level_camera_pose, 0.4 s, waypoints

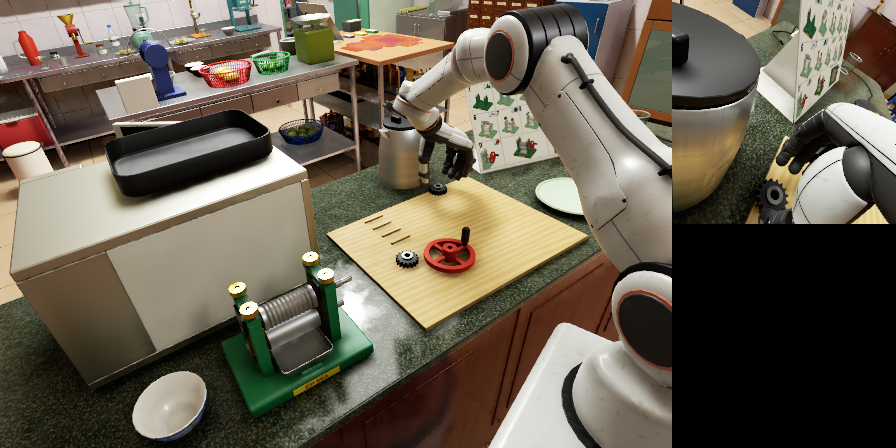R 243 560 1041, -6 99 9, 84 0 54, 60, tips 21 26 177, 30 107 178, 5 107 178, -18 108 173, -39 111 155. Base. Camera 626, -5 56 83, 100 9 0
R561640510494599509584500554060t500500500i500500500m500500500r500500500l500500500 B500500500

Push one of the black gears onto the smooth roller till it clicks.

R560640510494599508584500554060
